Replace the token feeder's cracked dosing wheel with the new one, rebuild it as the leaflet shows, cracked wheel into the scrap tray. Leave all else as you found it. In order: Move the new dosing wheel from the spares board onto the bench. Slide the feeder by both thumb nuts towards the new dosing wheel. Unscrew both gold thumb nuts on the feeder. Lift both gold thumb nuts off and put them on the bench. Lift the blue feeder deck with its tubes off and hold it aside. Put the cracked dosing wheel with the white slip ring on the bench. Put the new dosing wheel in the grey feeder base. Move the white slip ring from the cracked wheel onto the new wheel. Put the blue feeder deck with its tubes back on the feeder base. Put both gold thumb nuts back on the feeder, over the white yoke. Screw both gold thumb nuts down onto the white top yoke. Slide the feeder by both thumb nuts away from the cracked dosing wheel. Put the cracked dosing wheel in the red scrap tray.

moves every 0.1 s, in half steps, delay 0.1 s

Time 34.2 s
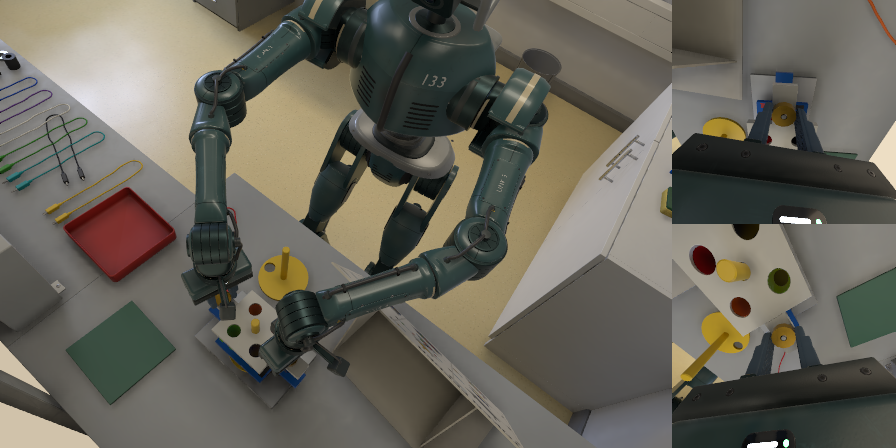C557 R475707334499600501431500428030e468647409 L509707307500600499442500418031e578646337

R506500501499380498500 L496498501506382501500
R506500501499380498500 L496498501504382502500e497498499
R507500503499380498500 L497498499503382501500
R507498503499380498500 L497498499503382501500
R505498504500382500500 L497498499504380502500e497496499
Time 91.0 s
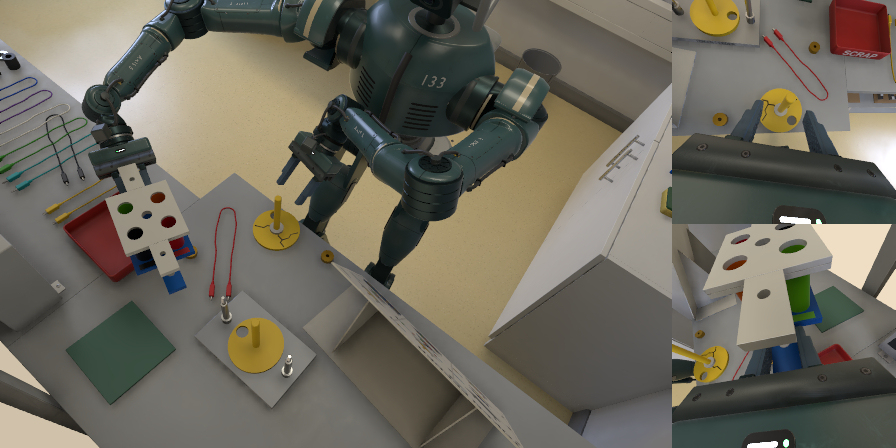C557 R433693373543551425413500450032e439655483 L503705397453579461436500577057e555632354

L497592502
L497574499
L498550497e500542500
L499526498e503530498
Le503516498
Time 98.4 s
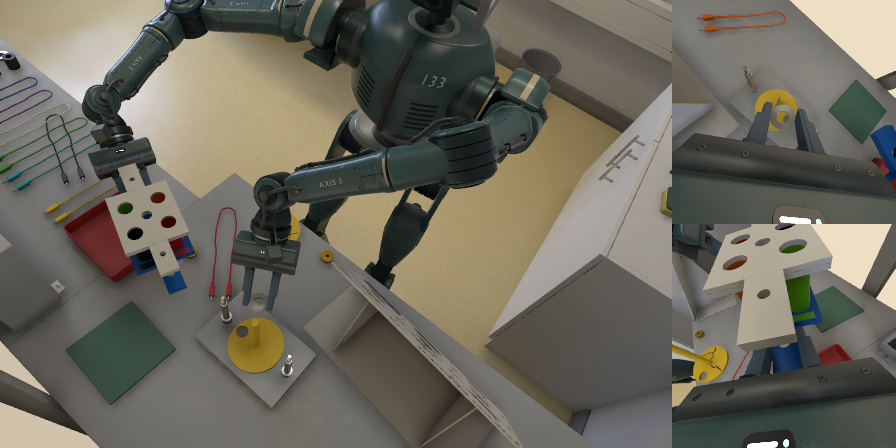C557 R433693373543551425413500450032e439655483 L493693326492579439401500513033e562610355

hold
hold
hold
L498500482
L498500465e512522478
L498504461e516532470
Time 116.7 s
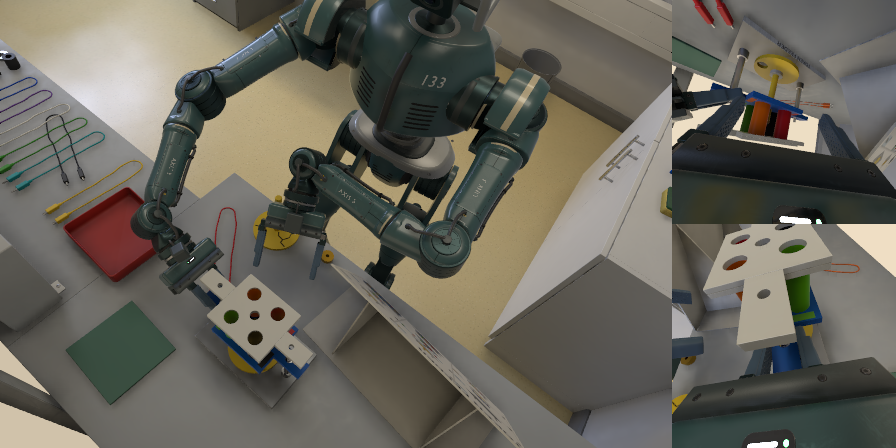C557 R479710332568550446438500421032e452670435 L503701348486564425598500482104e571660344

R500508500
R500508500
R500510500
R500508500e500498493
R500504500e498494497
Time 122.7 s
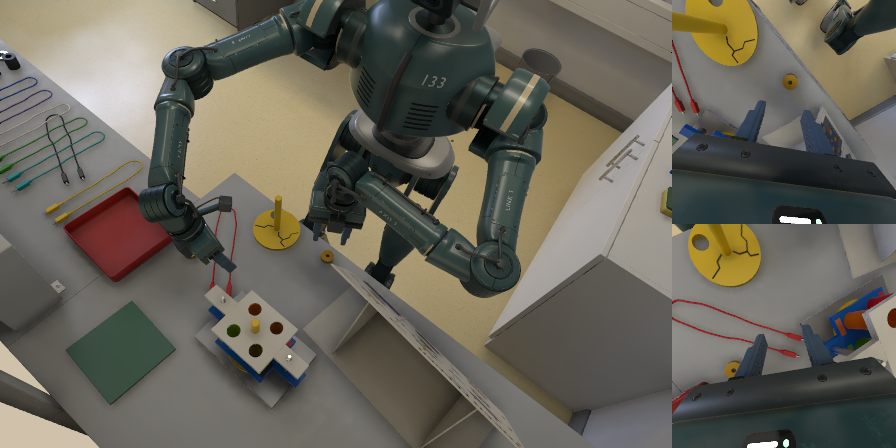C557 R473717363536593502566475429050e446656437 L529712375499600496600500491050e592662335

R500490536486436543500 L507558507506498498500
R491496533488442539500 L501552502
R478502529491450533500 L500542500
R458510520494464523500 L499524498
R441522515496476515500
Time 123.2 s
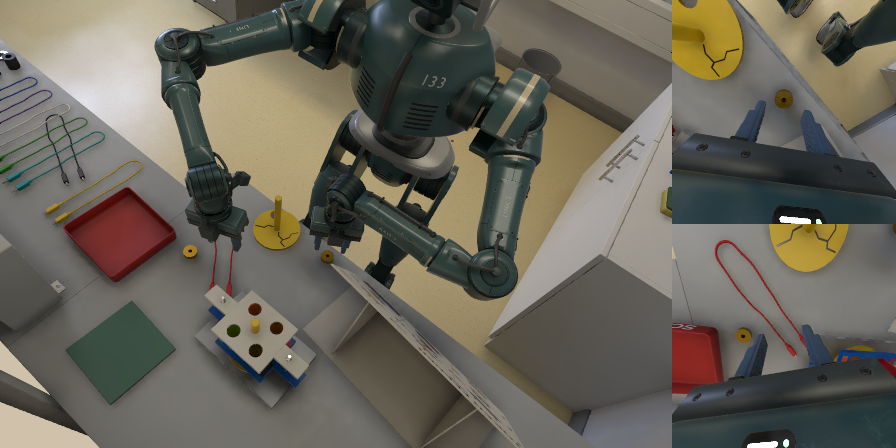C557 R468716371503600501596498473050e443650442 L530724376500600499600500492050e594669337

R424532512497488507500
R417536509
R432530507
R455520504
R478510500
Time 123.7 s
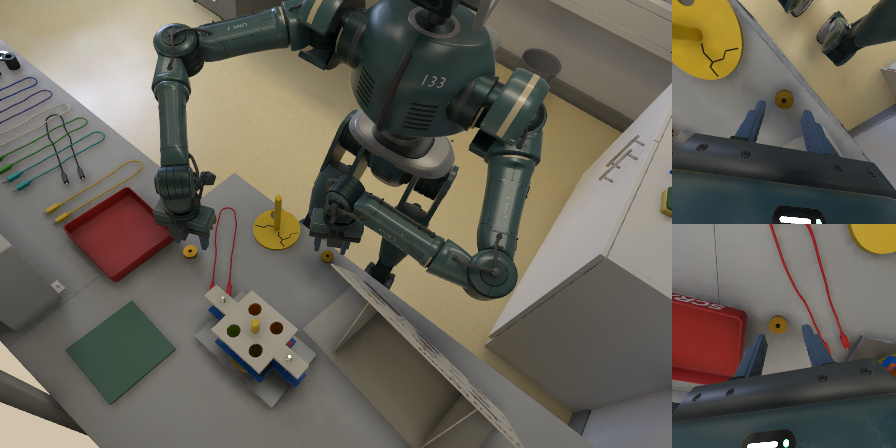C557 R450724373500600500598500479050e442653447 L530724376500600499600500492050e594669337

R493502500
hold
hold
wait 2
R500514500 L501514502
R501528502 L501528502
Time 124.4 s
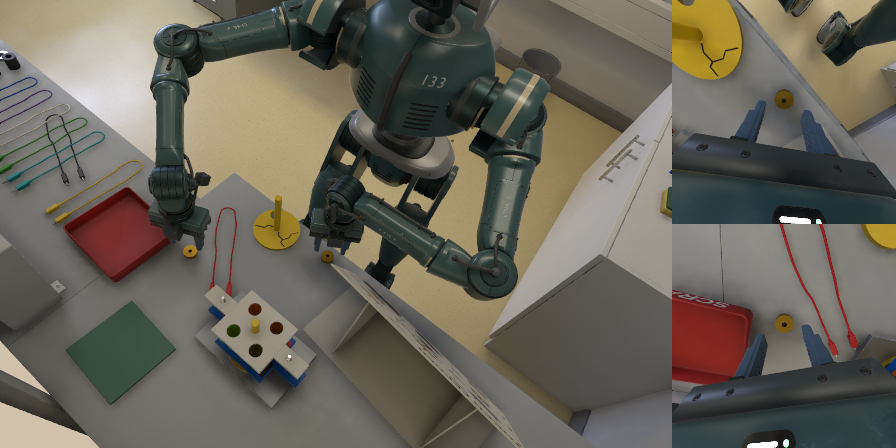C557 R449724373500600500598500479050e442653447 L530725376500600499600500492050e594669337

R501536502 L501532502e502508503
R500532500 L500530500
R498528501 L500526500
R498524501 L500522500
R501522502 L500520500
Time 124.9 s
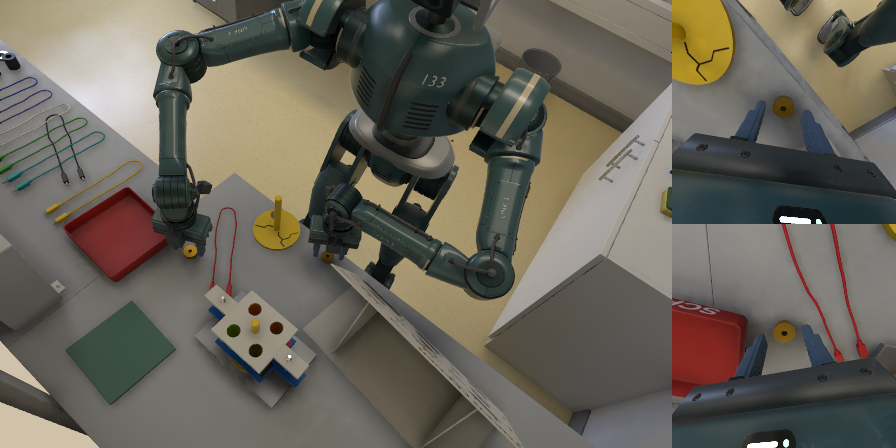C557 R449732374500600500598500479050e443656446 L530732376500600499600500492050e595671338

R500520500 L500518500
L500512500
hold
hold
R500500500500500500474 L500498500500500500474
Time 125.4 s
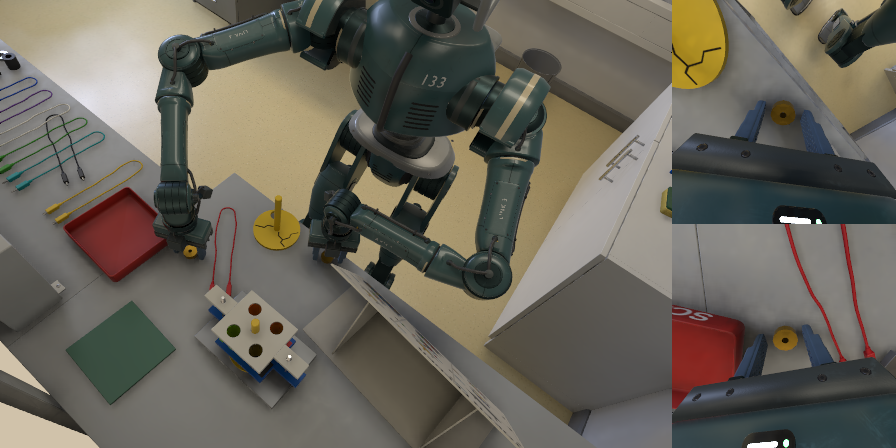C557 R449736374500600500598500479050e443658445 L530736376500600499600500492050e595673339

hold
L500500500
hold
hold
hold
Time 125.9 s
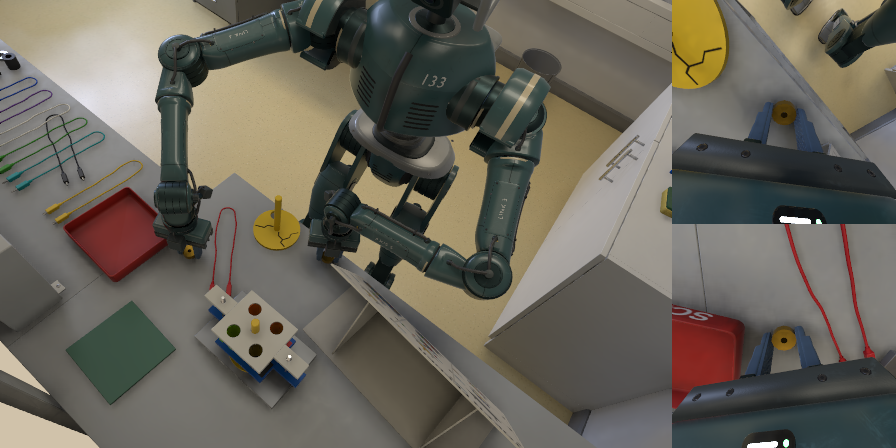C557 R449736374500600500598500479031e443658445 L530735376500600499600500492031e595673339

R500500500500500500492 L500500500500500500492
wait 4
R500484500 L500480500
R501466502 L500456500
R500452500e492470503 L500428500
R500450500e492468503 L501408502
R502448499e494476506 L500396500e487448484
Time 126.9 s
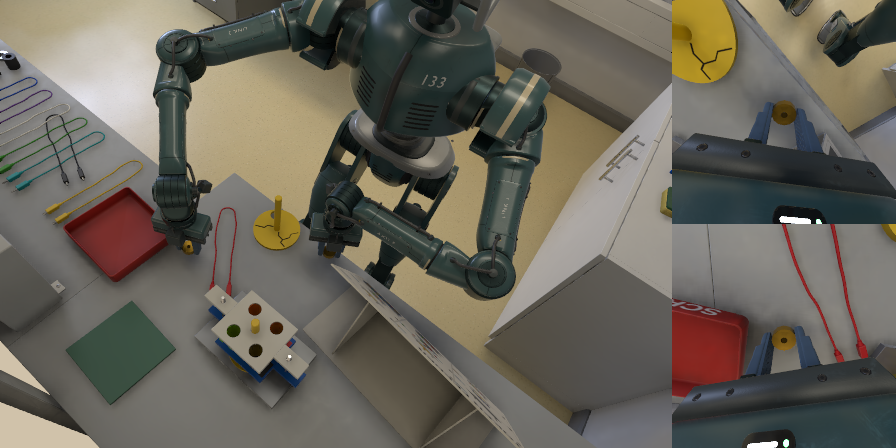C557 R449729374499600499598500479031e442653447 L530724376500600499600500492031e594667336

R503450501500498500500 L497394499502498499500e486444486
R500450500500496500500 L484400487
R500450500500496500500 L470412472500498500500
R500450500500496500500 L449436452500496500500
R500450500500496500500 L432460437500496500500
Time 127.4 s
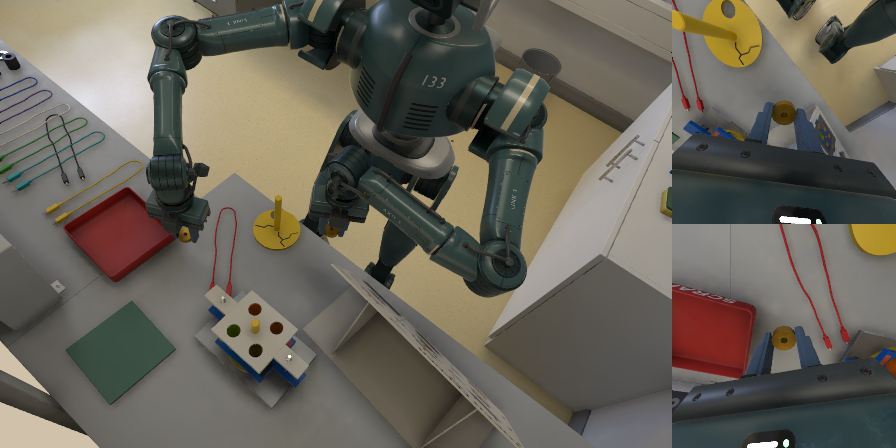C557 R449716374499600499598500481031e441648448 L527700373500600500600500494031e590656334

R504450495500494500500 L424480428500496500500
R506452491 L422490427498494501500
R511454483500496500500 L421494425498494501500
R518458473500494500500 L423494424499496503500
R531468456500494500500 L433498417499496503500e456478520
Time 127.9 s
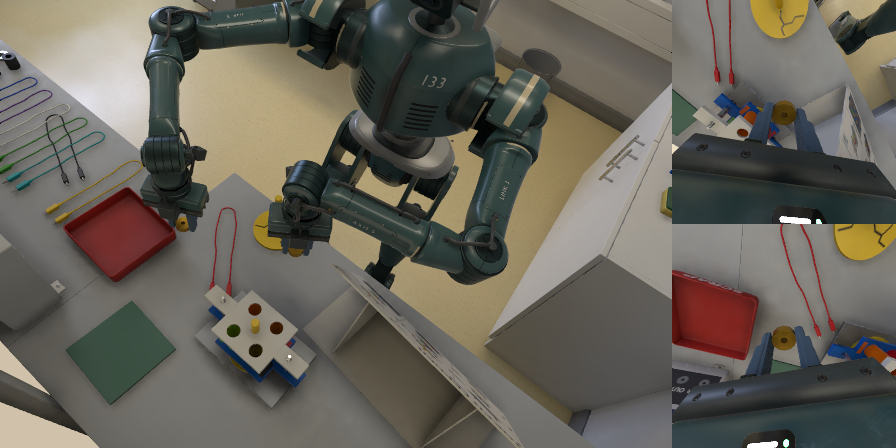C557 R451702371499600499599501485031e441642445 L504693353501600500600499499031e576649339

R539478440502496499500 L446502408497494502500
R546490428500496500500 L473508402
R550500424500494500500 L501514403498496501500
R552504422 L527518407498496501500
R550504424498496501500 L542520412498496501500
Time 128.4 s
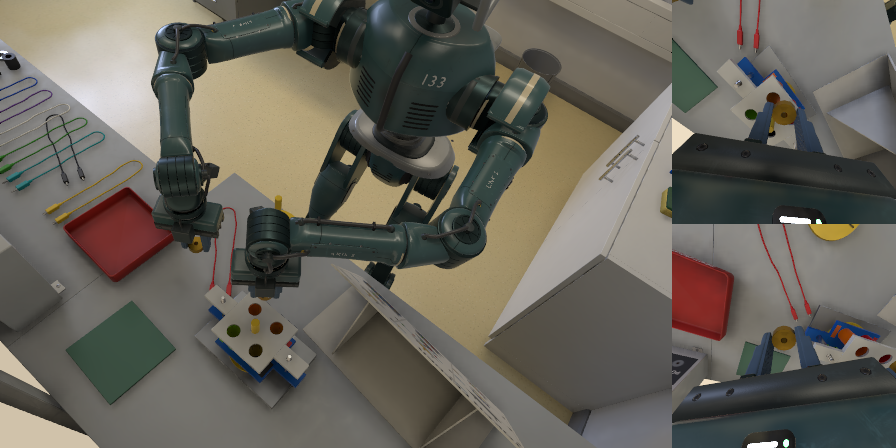C557 R463698353500600500600500490031e452641425 L497694328500600501600500503031e571647341

R548504425 L550520416498496501500
R546504429498498501500 L548518425
R537504444 L539516440
R525502462 L527510458
R509500482 L514504478
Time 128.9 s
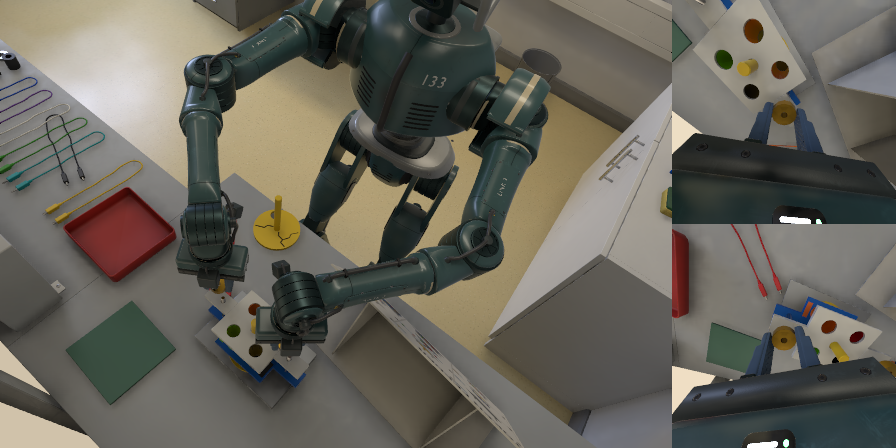C557 R475700335499600500600501492031e467642410 L509699309500600500600500505031e578648337

R504500495
R500500500
L498500501
hold
hold
R498502501 L500502500
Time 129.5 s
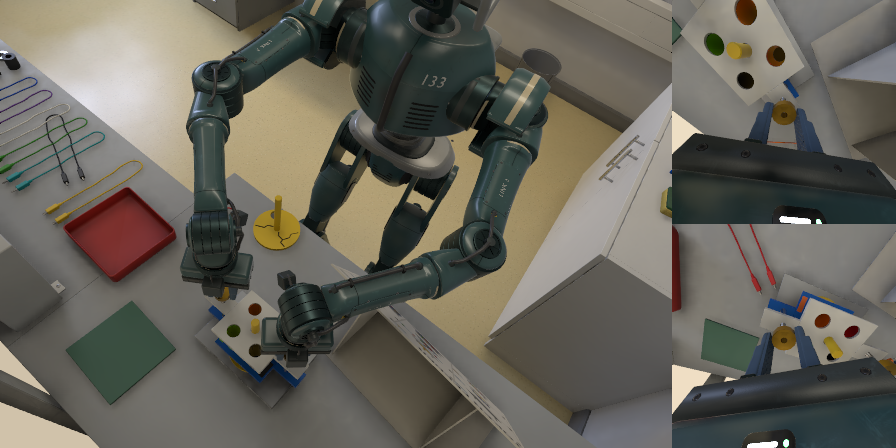C557 R476700334499600499600501492031e467642409 L510700307500600500600500505031e578649337

R498506501 L498506501e500496500
R498510501 L498508501
R498510501 L498508501
R498510501 L498510501500498500500
R500512500 L498510501
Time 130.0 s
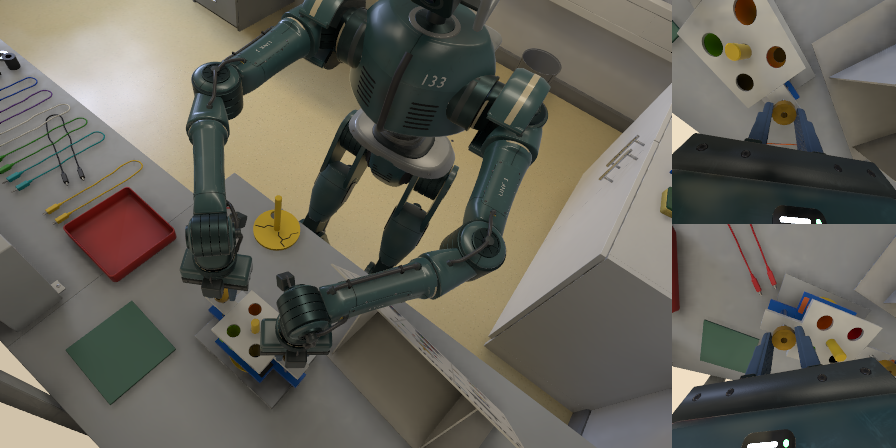C557 R475702334499600499600501492031e467643409 L509702307500600500600500506031e578649337

R500512500 L500510500
R500510500 L500510500
R500510500 L500510500
R500512500 L500510500
R500512500 L500510500
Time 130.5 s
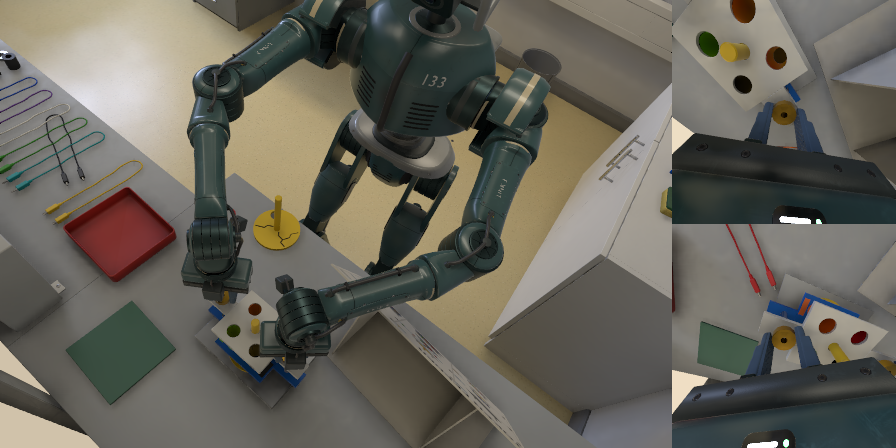C557 R475705334499600499600501492031e467645409 L509705307500600500600500506031e578650338

R498510501 L500508500
R498508501 L500506500
hold
hold
R498502501502550499500 L500502500498550501500
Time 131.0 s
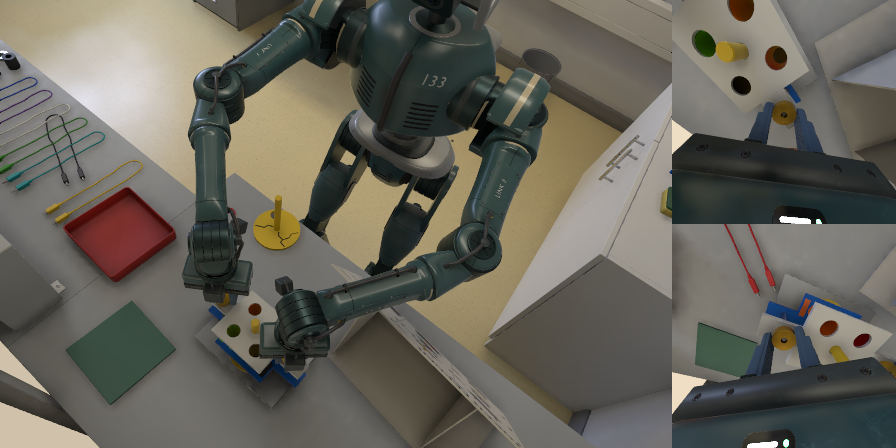C557 R475707334499600499600501492031e467646409 L509706307500600500600500506031e578651338

R498502501502600499500 L500500500498600501500
R498502501500618500500 L500500500497618502500e502496496
R498502501501618502500 L500500500497618502500
R498502501502620499500 L501500502497618502500
R498502501502620499500 L501500502497618502500e504494495
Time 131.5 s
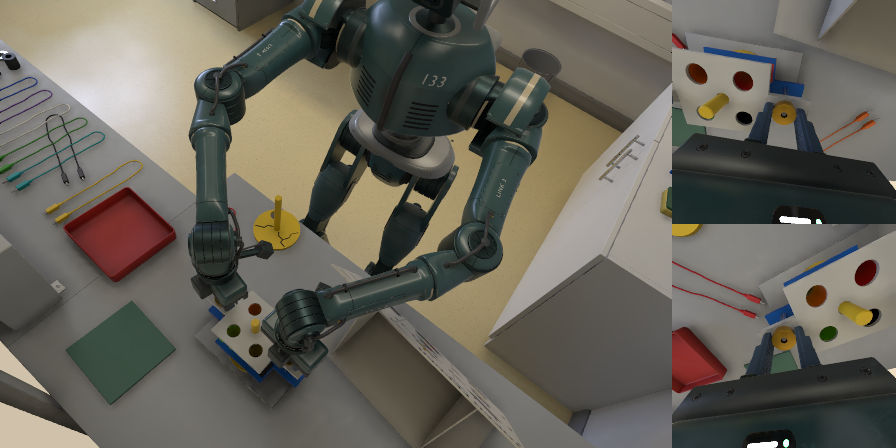C557 R476707334500600500545500411031e468646409 L509706307500600500556500417031e578650338

R498502501503618501500 L501500502497618499500
R498502501503618501500 L501500502497618499500
R498502501503620501500 L501500502497618499500
R498502501503620501500 L501500502496620501500
R498502501502618499500 L501500502496620501500e503492498
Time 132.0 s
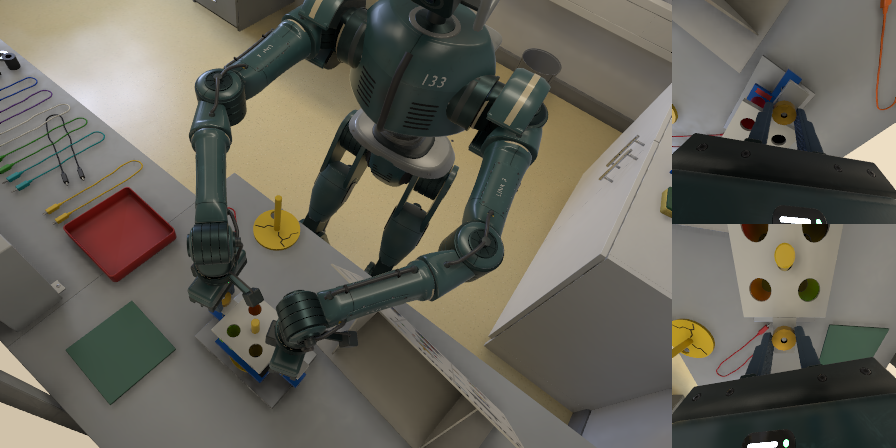C557 R476707334500600500448500414031e468646408 L509706308499600501461501408031e578650338

R498502501502618499500 L500500500496618501500
R498502501502618499500 L500500500496618501500
R498502501502618499500 L500500500494618502500
R498502501502618499500 L500500500495618503500e505496497
R498502501502620499500 L500500500497618502500
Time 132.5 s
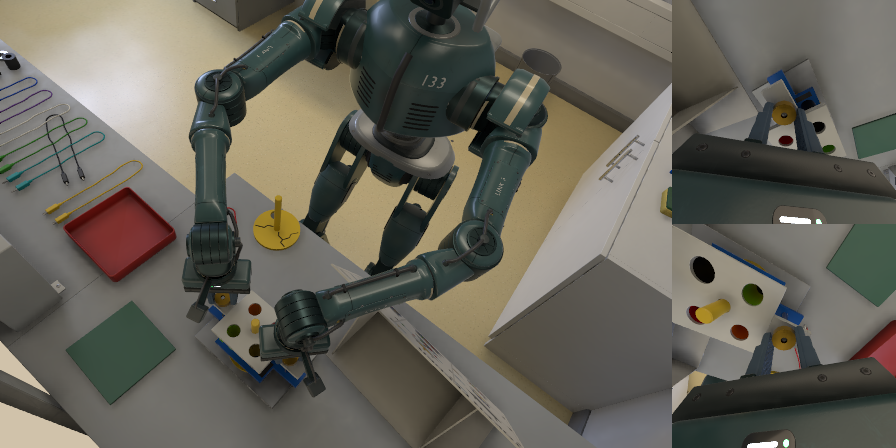C557 R475707334500600500402500519030e468646409 L509706308501600501400501506031e578648338

R498502501502620499500 L500500500497618502500
R498502501502610499500 L500500500498610504500
R498502501500568500500 L500500500499570503500
R498502501500516500510 L500500500499518503510
R498502501500454500509 L500500500501454502509e502494496
